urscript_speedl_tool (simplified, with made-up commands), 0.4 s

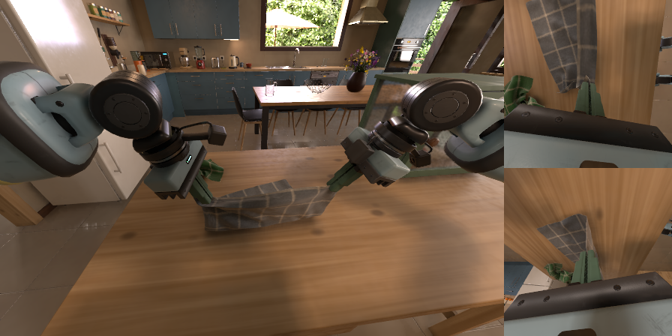R 190 253 294, -41 90 15, 13 22 -97, 2. L -99 254 258, 26 95 17, -14 21 -97, 2. Base. Head -8 35. Camera 1214, 0 57 82, 100 0 0

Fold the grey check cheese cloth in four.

right: speedl(in_tool([0.033, 0.131, 0.080, -0.11, 0.00, 0.04]), a=5)
right: rq_move(242)
left: speedl(in_tool([0.010, 0.126, 0.092, -0.12, -0.02, 0.09]), a=5)
left: rq_move(255)
set_base([0.000, 0.000, 0.000])
set_head([0.00, 0.00])
